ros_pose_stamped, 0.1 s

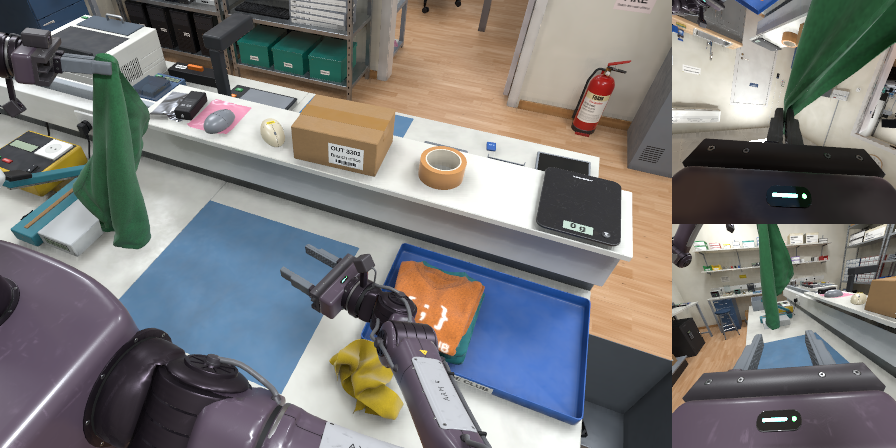R 438 -149 303, 25 97 -5, 97 -25 0, 60. L 482 222 601, 56 -79 -24, 79 60 -14, 3. Base. Camera -42 -437 975, 64 28 -72, 40 -92 -1
right_pose: {position: {x: 0.4383, y: -0.1492, z: 0.3028}, orientation: {x: -0.572, y: -0.443, z: -0.545, w: 0.424}}
right_gripper: {position: 0.0601}
left_pose: {position: {x: 0.4820, y: 0.2223, z: 0.6012}, orientation: {x: 0.311, y: 0.724, z: -0.320, w: 0.526}}
left_gripper: {position: 0.0031}
base: {forward: 0.0000, left: 0.0000, turn_left: 0.000}

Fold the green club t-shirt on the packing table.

right_pose: {position: {x: 0.4351, y: -0.1562, z: 0.2995}, orientation: {x: -0.579, y: -0.449, z: -0.538, w: 0.418}}
left_pose: {position: {x: 0.4823, y: 0.2177, z: 0.6025}, orientation: {x: 0.319, y: 0.721, z: -0.317, w: 0.527}}
left_gripper: {position: 0.0053}
